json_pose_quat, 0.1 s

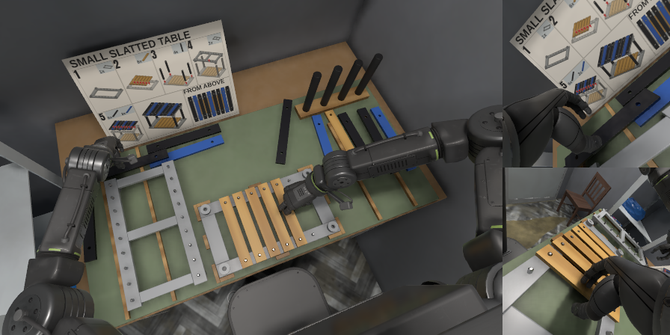R 359 -101 53, 0 -8 -100, 0 100 -8, 34, tips 13 15 104, 20 60 105, 5 61 105, -9 34 56, -18 33 50. L 654 319 98, 0 0 -100, -100 0 0, 38, tips 13 -14 104, 20 -65 105, 6 -64 105, -9 -34 55, -19 -34 49. Base. Camera 211 103 847, 35 -15 -92, -35 -94 2
{"right": {"position": [0.359, -0.101, 0.053], "rotation": [0.000, 0.002, 0.999, -0.039], "gripper": 0.034, "thumb": [0.013, 0.015, 0.104], "index": [0.020, 0.060, 0.105], "middle": [0.005, 0.061, 0.105], "ring": [-0.009, 0.034, 0.056], "little": [-0.018, 0.033, 0.050]}, "left": {"position": [0.654, 0.319, 0.098], "rotation": [0.001, -0.705, 0.709, 0.000], "gripper": 0.038, "thumb": [0.013, -0.014, 0.104], "index": [0.020, -0.065, 0.105], "middle": [0.006, -0.064, 0.105], "ring": [-0.009, -0.034, 0.055], "little": [-0.019, -0.034, 0.049]}, "base": [0.000, 0.000, 0.000]}

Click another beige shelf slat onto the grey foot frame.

{"right": {"position": [0.360, -0.111, 0.061], "rotation": [0.004, -0.011, 0.999, -0.053], "gripper": 0.024, "thumb": [0.013, 0.025, 0.103], "index": [0.020, 0.059, 0.105], "middle": [0.005, 0.058, 0.105], "ring": [-0.009, 0.034, 0.055], "little": [-0.018, 0.033, 0.049]}, "left": {"position": [0.655, 0.319, 0.098], "thumb": [0.013, -0.014, 0.105], "ring": [-0.008, -0.034, 0.055], "little": [-0.018, -0.034, 0.049]}}
